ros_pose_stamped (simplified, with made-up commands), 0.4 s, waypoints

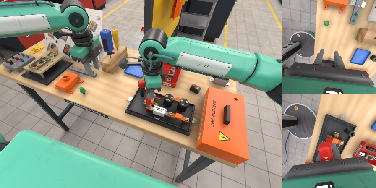R 465 105 129, 0 0 -100, 90 44 0, 21. L 483 355 170, -1 0 -100, 100 -7 0, 34. Base. Camera 129 27 542, 60 20 -77, 32 -95 0
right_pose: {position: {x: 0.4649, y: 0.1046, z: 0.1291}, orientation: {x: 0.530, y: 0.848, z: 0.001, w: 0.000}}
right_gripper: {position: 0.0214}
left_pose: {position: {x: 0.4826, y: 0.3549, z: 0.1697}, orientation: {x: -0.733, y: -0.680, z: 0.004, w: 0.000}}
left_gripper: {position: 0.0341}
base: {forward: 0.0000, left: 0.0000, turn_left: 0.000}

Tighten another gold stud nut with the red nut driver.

right_pose: {position: {x: 0.4659, y: 0.1064, z: 0.1330}, orientation: {x: 0.129, y: 0.992, z: -0.001, w: 0.000}}
right_gripper: {position: 0.0000}
left_pose: {position: {x: 0.4823, y: 0.3550, z: 0.1698}, orientation: {x: -0.733, y: -0.680, z: 0.003, w: 0.000}}
base: {forward: 0.0000, left: 0.0001, turn_left: 0.000}
